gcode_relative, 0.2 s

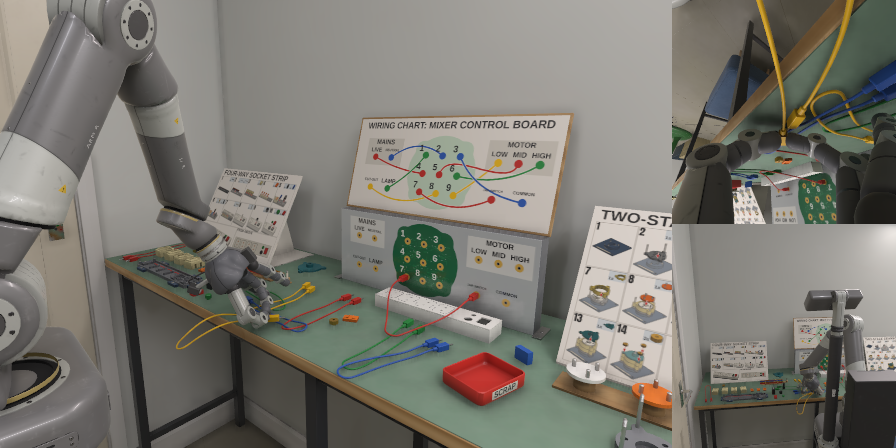R 522 114 16, 48 -28 -83, 69 71 15, 4, tips 0 -15 158, 30 115 164, 0 12 160, -30 115 165. Base. Camera 47 -651 416, 65 73 -22, 75 -66 -1

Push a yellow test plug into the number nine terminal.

G91 G1 X0.0 Y0.0 Z0.0 A0.0 B0.0 C0.0 S0.0
M100 (index) 0.0 -4.4 2.2
M100 (ring) 0.0 -5.7 3.3
